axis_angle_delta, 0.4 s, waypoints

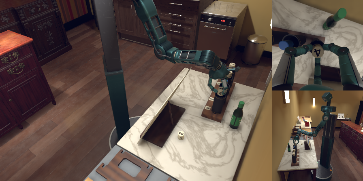R 435 -361 192, 21 -20 -96, -86 -50 -8, 33, tips 0 -25 152, 22 13 152, -21 12 152. Base. Camera -140 -1142 946, 10 76 -64, 98 -19 -7

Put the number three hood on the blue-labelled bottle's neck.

position: -0.8 -1.0 4.1; rotation: -0.64 0.41 0.65 10.4; gripper: 4.8; thumb: 0.0 -0.7 0.0; index: 0.7 0.3 0.0; middle: -0.7 0.4 0.0
base: 0.0 0.0 0.0
